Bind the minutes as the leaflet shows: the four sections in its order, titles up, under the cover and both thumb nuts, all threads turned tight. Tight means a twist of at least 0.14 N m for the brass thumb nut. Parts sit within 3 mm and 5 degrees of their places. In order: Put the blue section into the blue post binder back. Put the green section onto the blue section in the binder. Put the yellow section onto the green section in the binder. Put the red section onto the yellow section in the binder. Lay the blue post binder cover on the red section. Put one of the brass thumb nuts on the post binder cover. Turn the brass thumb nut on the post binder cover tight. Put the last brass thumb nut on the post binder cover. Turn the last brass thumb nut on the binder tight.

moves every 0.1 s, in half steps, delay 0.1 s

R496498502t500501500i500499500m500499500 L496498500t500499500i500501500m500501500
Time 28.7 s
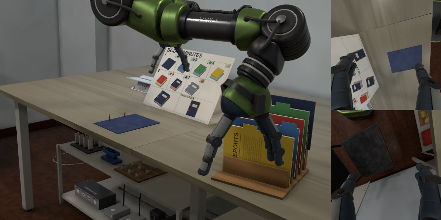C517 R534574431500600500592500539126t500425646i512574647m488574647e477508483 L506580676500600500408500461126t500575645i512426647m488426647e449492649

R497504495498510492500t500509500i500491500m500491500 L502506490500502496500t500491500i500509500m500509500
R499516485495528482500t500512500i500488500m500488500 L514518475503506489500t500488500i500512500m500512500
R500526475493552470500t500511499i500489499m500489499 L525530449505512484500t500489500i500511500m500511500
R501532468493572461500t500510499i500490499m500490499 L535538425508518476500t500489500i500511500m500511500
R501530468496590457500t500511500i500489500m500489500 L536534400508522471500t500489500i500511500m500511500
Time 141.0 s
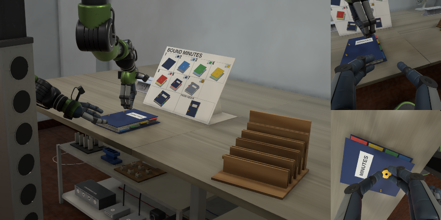C517 R467617675499600497467497406011t500485645i512512646m488512646e450537578 L443620642580541544541516410050t500534645i512467647m488467647e330534621

hold
R501498497 L501500497
hold
hold
R501500497
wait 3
B500499501
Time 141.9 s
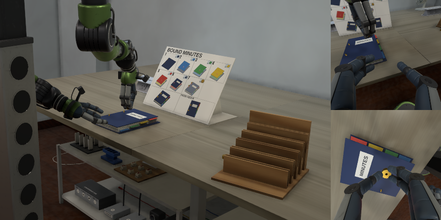C517 R467617675499600497467497406011t500485645i512512646m488512646e450537577 L443620641580541544541516410050t500534645i512467647m488467647e331534621

B501495508
B504488521
B508479537
B511471550
B514464561
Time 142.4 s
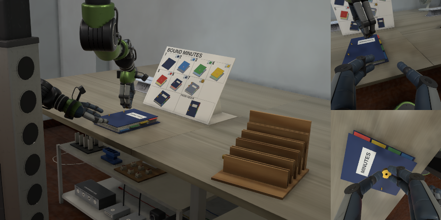C517 R465617680500600497476497403011t500485645i512512646m488512646e458537582 L445620645576541551549516414050t500534645i512467647m488467647e335534614

B516460569
B517457574
B517457575
R498498501 B516459572
B515463565
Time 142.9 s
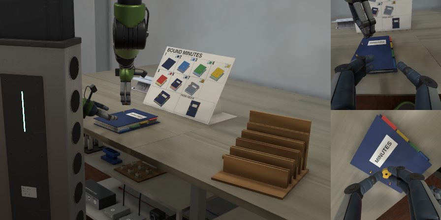C517 R461617695500600497502497400011t500485645i512512646m488512646e479537598 L451620656560541569570516430050t500534645i512467647m488467647e352534597

B512469556
B509476543
B506484529
B503492513
hold
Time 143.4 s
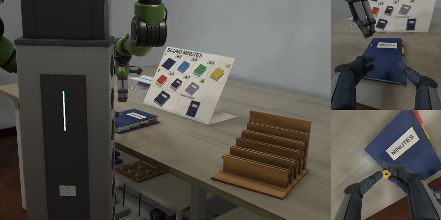C517 R457617703501600497516497401011t500485645i512512646m488512646e487537609 L452620662550541576579516440050t500534645i512467647m488467647e362534590

hold
hold
hold
hold
R505510502 L505512502
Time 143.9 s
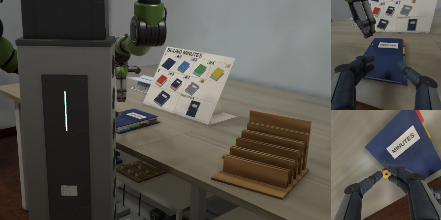C517 R457617703501600497516497401011t500485645i512512646m488512646e487537609 L451620662550541576579516440050t500534645i512467647m488467647e362534590

R505518502 L506522503
R505524502 L506528503
R505524502501500502500 L505528504503500501500
R504516500 L504520503
R504510498
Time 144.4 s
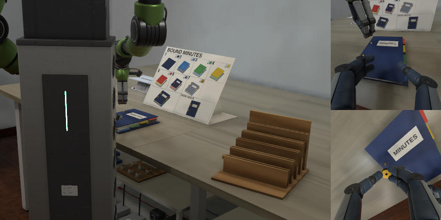C517 R458620703500600497516497401011t500485645i512512646m488512646e487537610 L452625663550541577579516440050t500534645i512467647m488467647e366536594

hold
hold
hold
hold
R504506498 L500508500
R506514499 L500514500
